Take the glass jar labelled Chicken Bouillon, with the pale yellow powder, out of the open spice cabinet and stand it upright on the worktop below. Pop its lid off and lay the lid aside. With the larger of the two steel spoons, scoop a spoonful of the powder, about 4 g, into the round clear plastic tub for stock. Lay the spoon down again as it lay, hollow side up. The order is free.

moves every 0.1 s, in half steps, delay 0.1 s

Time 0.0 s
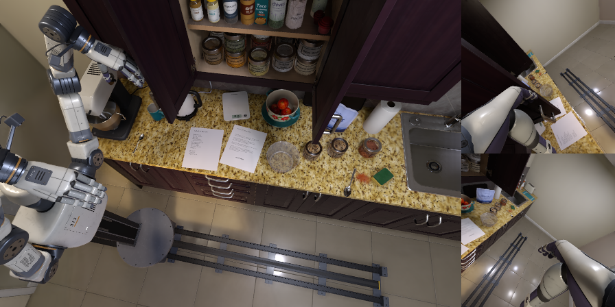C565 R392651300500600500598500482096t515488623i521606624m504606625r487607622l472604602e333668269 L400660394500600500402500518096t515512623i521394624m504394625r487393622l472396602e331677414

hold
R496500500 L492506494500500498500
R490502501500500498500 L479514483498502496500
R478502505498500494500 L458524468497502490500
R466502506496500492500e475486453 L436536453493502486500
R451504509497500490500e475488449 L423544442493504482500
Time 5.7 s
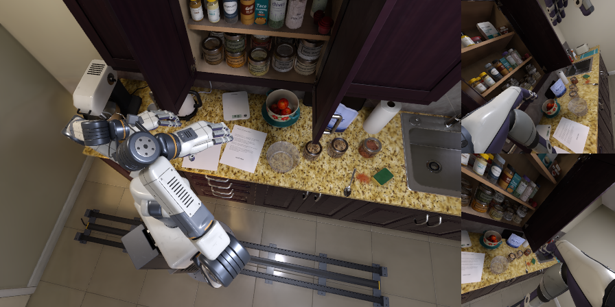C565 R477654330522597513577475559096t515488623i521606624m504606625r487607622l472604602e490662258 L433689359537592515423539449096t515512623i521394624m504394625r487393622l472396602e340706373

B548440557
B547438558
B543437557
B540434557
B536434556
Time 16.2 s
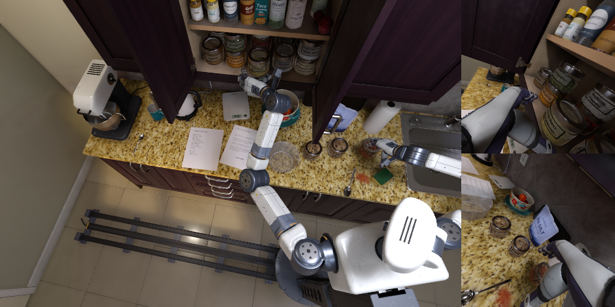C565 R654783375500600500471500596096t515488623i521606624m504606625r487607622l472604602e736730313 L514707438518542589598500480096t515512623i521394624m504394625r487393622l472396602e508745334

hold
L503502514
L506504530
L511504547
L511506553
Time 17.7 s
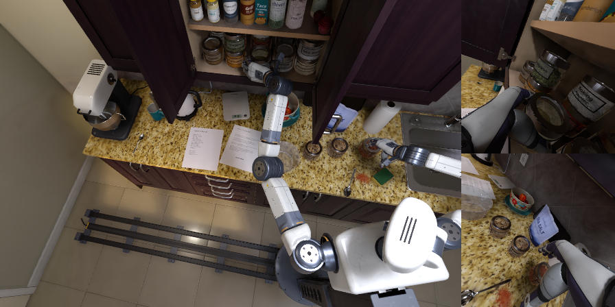C565 R654783375500600500471500596096t515488623i521606624m504606625r487607622l472604602e736730313 L518709458518542589598500480096t515512623i521394624m504394625r487393622l472396602e521734341

hold
Lt500496501i500505501m500505500r500505500l500503502
L500502500
Li500507501m500505500r500505500l500503502
Lt500493500i500506500m500505500r500505500l500504502
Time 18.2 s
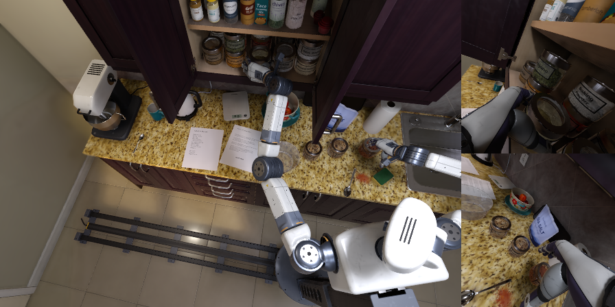C565 R654783375500600500471500596096t515488623i521606624m504606625r487607622l472604602e736730313 L518709458518542589598500480096t515509624i521398625m504398625r488397622l472398604e521734341

Li500501500m500505500r500505500
Lt500499500m500505500r500505500l500503501
Lt500491502i500506501m500502500r500506500l501505502
Lt501475502i499516502m500507500
Lt501458499i499522501m500510500
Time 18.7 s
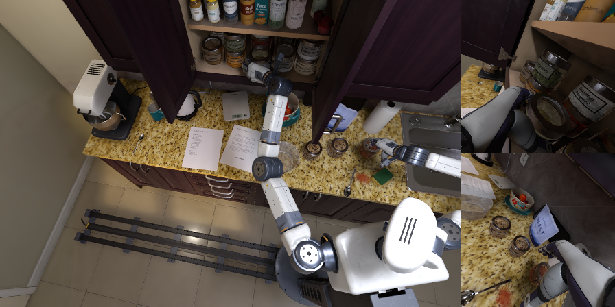C565 R654783374500600500471500596096t515488623i521606624m504606625r487607622l472604602e735730313 L518709458518542589598500480091t515507624i521401625m504402625r488404622l472403606e521734341

Lt502453497i499524501m500512500r500506501l500501501
hold
Li500525501m500513500
hold
hold
L498488496
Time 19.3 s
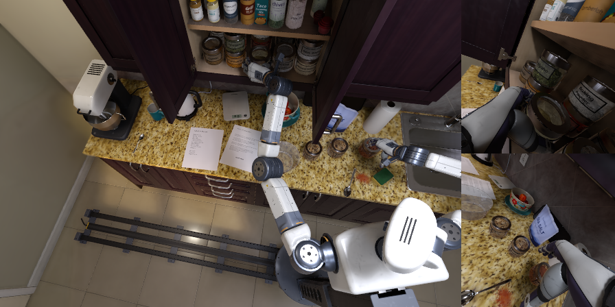C565 R654783374500600500471500596096t515488623i521606624m504606625r487607622l472604602e736730313 L518709458518542589598500480087t515504624i521402625m504402625r487405622l473406608e521734341

L497478488
L492478462
L490486433
L485494413
L481494405e440544467
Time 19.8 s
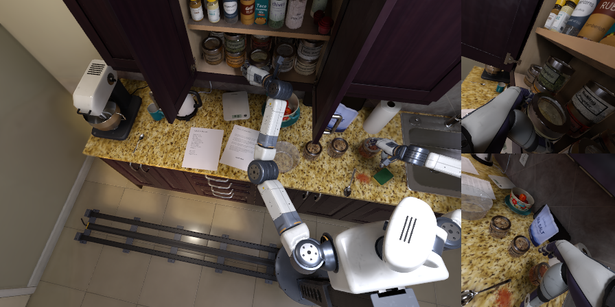C565 R654783375500600500471500596096t515488623i521606624m504606625r487607622l472604602e736730313 L516707449518542589598500481086t515503624i521402625m504402625r487406622l473406608e516737339

L481496405e440540463
L483498409e446534463
L488498425e460526470
L491498443
L496498470
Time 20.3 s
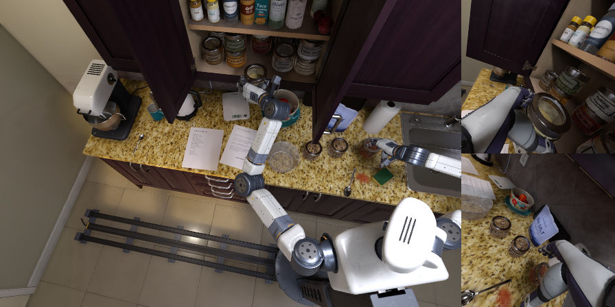C565 R654783375500600500471500596096t515488623i521606624m504606625r487607622l472604602e736730313 L512706428517542589598500481086t515503624i521402625m504402625r487406622l473406608e503747331

hold
hold
L502498500
hold
hold
hold
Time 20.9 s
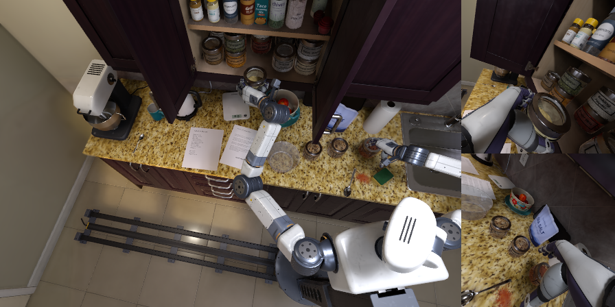C565 R654783375500600500471500596096t515488623i521606624m504606625r487607622l472604602e736730313 L511706426518542589598500480086t515503624i521402625m504402625r487406622l473406608e501749329

L500496496
hold
hold
hold
L502514494
L503534490500502500500
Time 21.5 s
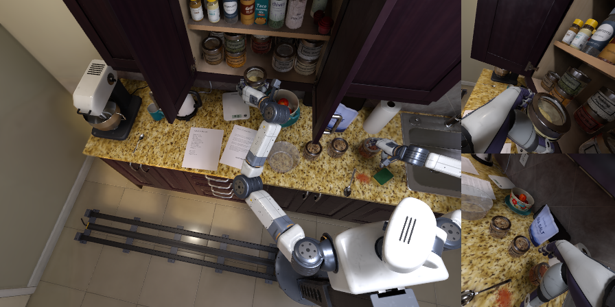C565 R654783375500600500471500596096t515488623i521606624m504606625r487607622l472604602e735730313 L511706425518542589598500480086t515503624i521402625m504402625r487406622l473406608e501748329

L505566484500504500500
L505586480500506500500e478562459
L507602476500508500500e475570447
L507602474500508500500e475568443
L514606471500508500500e481568439
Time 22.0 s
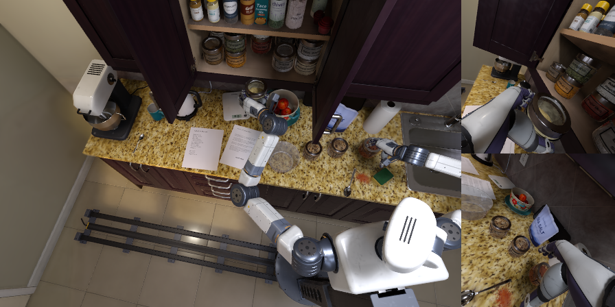C565 R654783375500600500471500596096t515488623i521606624m504606625r487607622l472604602e736730313 L513723422521542588597500477086t515503624i521402625m504402625r487406622l473406608e497761321

L522602469500508500500e485562439
L534594464500508500500e491558443
L544588460500508500500e497554448
L557580455500510500500e503550452
L565570453500510500500e508544458
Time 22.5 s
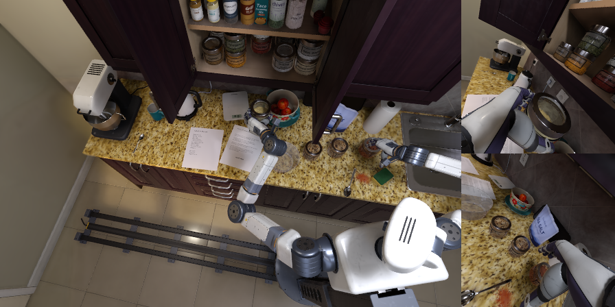C565 R654783375500600500471500596096t515488623i521606624m504606625r487607622l472604602e736730313 L519748413527542586595500470086t515503624i521402625m504402625r487406622l473406608e494777307

L573564450500508500500e514542465
L579558450500508500500e520540469
L581556450500508498500e524538471
L581556448500508498500e526538471
L579556448500508500500e528538471
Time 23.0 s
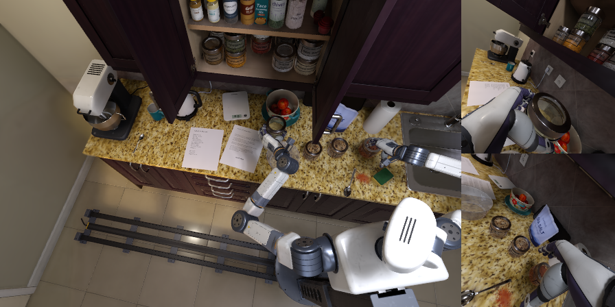C565 R654783375500600500471500596096t515488623i521606624m504606625r487607622l472604602e736730313 L538765401533542584593500463086t515503624i521402625m504402625r487406622l473406608e498787297

L579556448500508500500e530538472
L579556448500508500500e532536472
R498502500 L581556448500508500500e534536470
R492510502500494500500 L579554450500508500500e536534470
R480522503500488500500 L579554450500508500500e538532468
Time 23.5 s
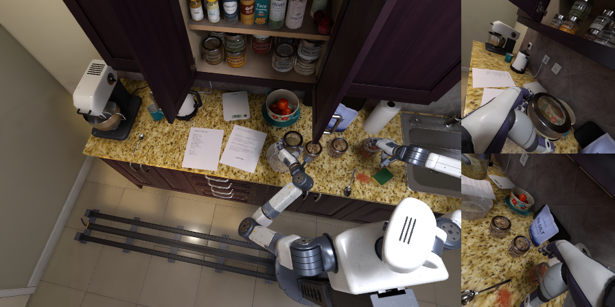C565 R654783375500600500471500596096t515488623i521606624m504606625r487607622l472604602e735730313 L558779388539542582590500457086t515503624i521402625m504402625r487406622l473406608e505797290

R462540506500478500500 L581556448500510500500e538530468
R448554507500470500500 L579556450500510500500e536528468
R436564507500464500500 L575562452500508500500e536526466
R428566506500464500500 L571568454500506500500e534524464
R418560502502466502500 L560578461500506498500e528520463
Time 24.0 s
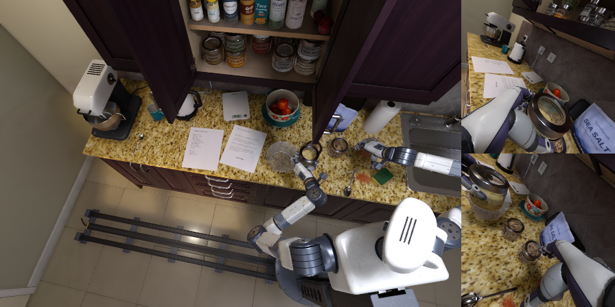C565 R644794376501600499452501588096t515488623i521606624m504606625r487607622l472604602e731734321 L578794375544542579587500451086t514503624i521402625m504402625r487406622l473406608e515805282

R408554495502468502500 L548588467e520516463
R400542489500472500500 L533598476498504500500t503457497i499526501r501505500e514512465
R397534484500476500500 L523602481e512508471
R397528482500480500500 L515596489e511506479
R397526480500480500500 L511582491e511506485
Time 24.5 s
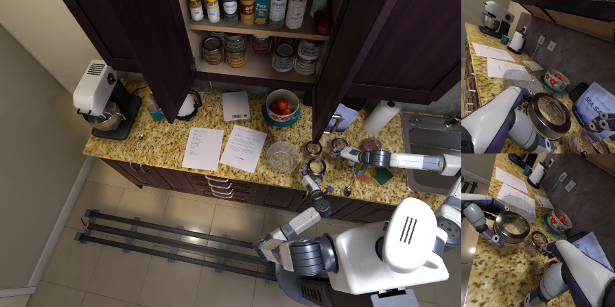C565 R620806375500600500431500572096t515488623i521606624m504606625r487607622l472604602e716741338 L589817367547543577585500448086t515503624i520402625m503403625r487406622l473406608e520808273

R401524481500482500500 L506556492e509504490
R407522481502484502500 L504536494e504502496
R427516484502488502500 L500524498
R449510489500490502500 L498520500
R474504495 L500510500
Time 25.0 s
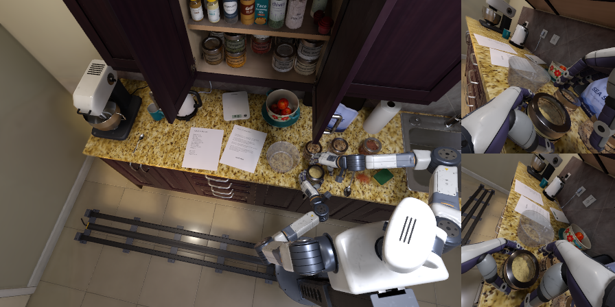C565 R596813370500600500421500561096t515488623i521606624m504606625r487607622l472604602e698748350 L591831366547542577585500448086t515503624i520402625m503403625r487406622l473406608e522809270

R492502498500498500500
hold
hold
hold
hold
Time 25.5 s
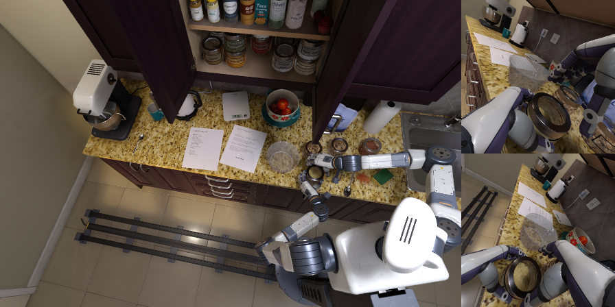C565 R593813370500600500419500559096t515488623i521606624m504606625r487607622l472604602e695748351 L591832366547543577585500448086t515503624i520402625m503403625r487406622l473406608e522810270

L498500500
L498500502
hold
hold
hold
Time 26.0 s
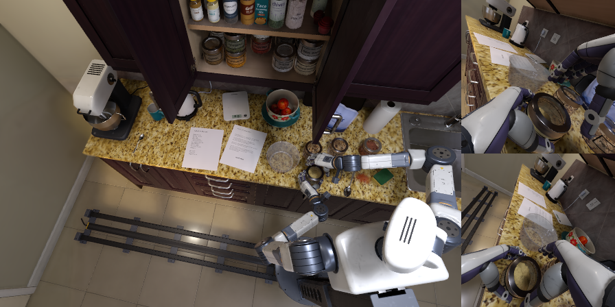C565 R593813370500600500419500559096t515488623i521606624m504606625r487607622l472604602e695748351 L591833366547543577585500448086t515503624i520402625m503403625r487406622l473406608e522809270

R498514498
R496530496
R496540494
R498540496
R500536500
R500532500
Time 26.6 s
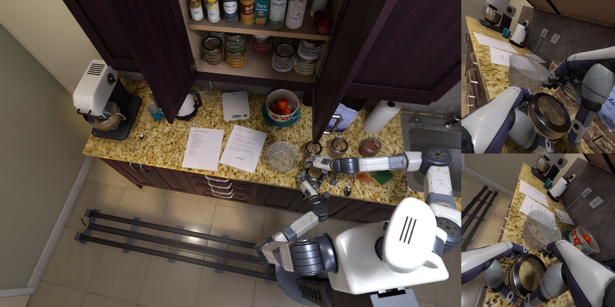C565 R593820369500600500419500559096t515488623i521606624m504606625r487607622l472604602e693752350 L591833366547543577585500448086t515503624i520402625m503403625r487406622l473406608e522809270

R500518500
hold
hold
Rt500505501i500495501m500495500r500495500l500497502
hold
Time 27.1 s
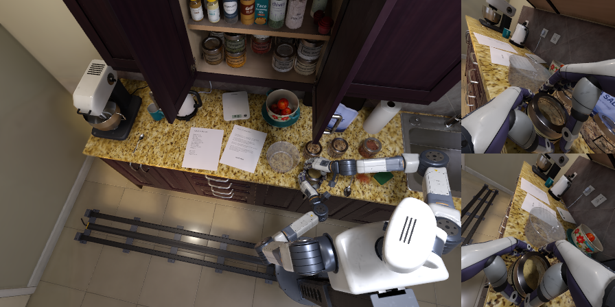C565 R593824369500600500419500559096t515488623i521605624m504606625r487607622l472604602e693755350 L591833366547543577585500448086t515503624i520402625m503403625r487406622l473406608e522809270

Rt500505501i500493501m500495500r500495500l500497502
Rt500506500i500494500m500495500r500495500l500496502
Rt500506500i500499500m500495500r500495500
Rt500501500i500501500m500495500r500495500l500497501
Rt500508501i500494501m500498500r500494500l500495502
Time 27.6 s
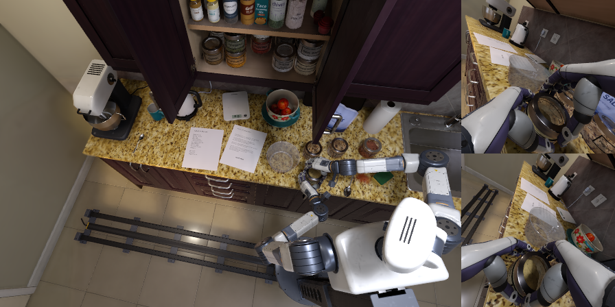C565 R593824369500600500419500559090t515495624i521600625m504599625r488597622l472598605e693755350 L591832366547543577585500448086t515503624i520402625m503403625r487406622l473406608e522809270

Rt500525502i499484502m500494500r500496500
Rt501541499i499477501m500490500
Rt502545497i499475501m500488500
Rm500487500r500494500
Ri499474501
Rr500493500
Rt501544496m501487500
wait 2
R500492500 Lt502458497i501526501m501513500r500505500
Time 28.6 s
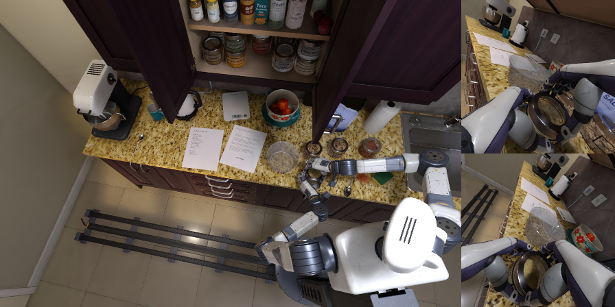C565 R593824369500600500419500559086t516497625i521598625m504598625r487592621l472594607e693755350 L591833366547543577585500448086t515503624i520402625m503403625r487406622l473406608e522809270

R500484500
R500478500
R500476500
R500476498
R500476498
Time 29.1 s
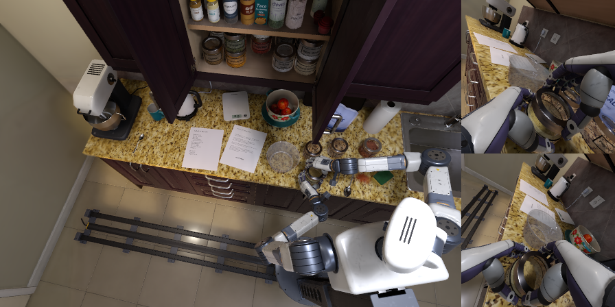C565 R593820369500600500419500559086t516498625i521598625m504598625r487592621l472594607e693753350 L591833366547543577585500448086t515504624i521402625m504403625r487406622l473406608e522809270

R500476498
R500480500
R500486500
hold
hold
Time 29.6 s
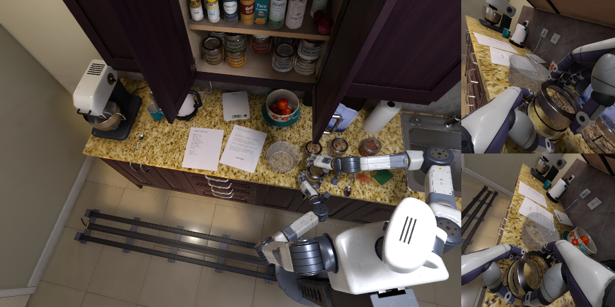C565 R593815369500600500419500559086t516498625i521598625m504598625r487592621l472594607e694750351 L591833366547543577585500448086t515504624i521402625m504403625r487406622l473406608e522809270

hold
R516500505t500543496r502494500
R536500510
R565500520
R587502525
R599510527
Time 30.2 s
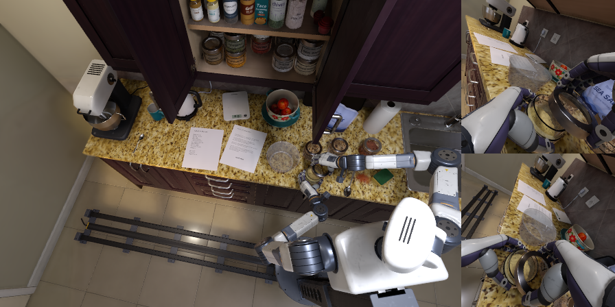C565 R601815372500600500419500559086t515497624i522598625m504598625r488593621l472594607e700748348 L591833366547543577585500448086t515504624i521402625m504403625r487406622l473406608e522809270

R597520527
R573540522
R547562515
R520578505 L498500500
R506580502
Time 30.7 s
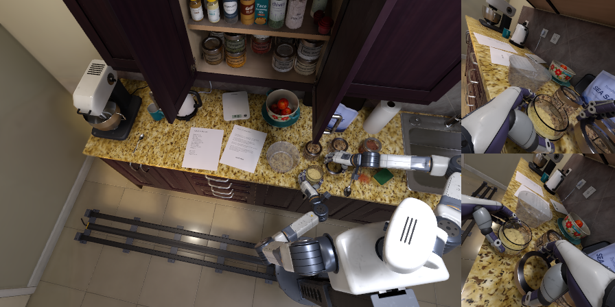C565 R620825377500600500419500559086t515497624i522598625m504598625r488593621l472594607e713747339 L591832366547543577585500448086t515504624i521402625m504403625r487406622l473406608e522809270

R500570500
R500558498e486526501
R500542500
R500528498
R500512500
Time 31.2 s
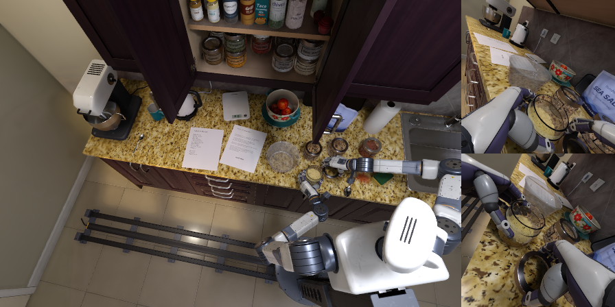C565 R620840377500600500419500559086t515497624i522598625m504598625r488593621l472594607e710754339 L591833366547543577585500448086t515504624i521402625m504403625r487406622l473406608e522809270

hold
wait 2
Rt500522501i499487502m500493501r500497500
R500500500t500501500i500499500m500499500r500500501
Rt500498500i500502500m500502500r500502500l500502499
Rt500496500i500504500m500504500r500504500l500504499 Li499526501r500506500
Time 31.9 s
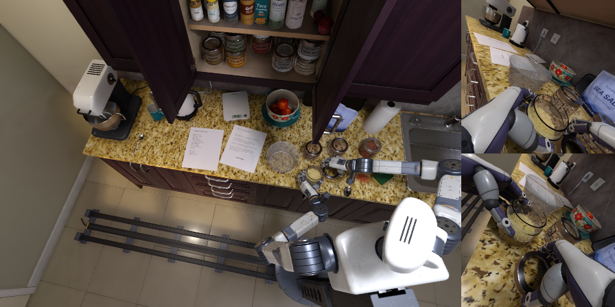C565 R620841377500600500419500559089t515495624i522599625m504599625r488593622l472594607e710755339 L591833366547543577585500448086t515504624i521402625m504403625r487406622l473406608e522809270

Rt500493499i500507499m500508500r500511499l500510495
Rt500493499r500509500l500511494
Rt500496499r500507500l500507496
Ri499500500m500501500r500504500l500501499
Rl500499501
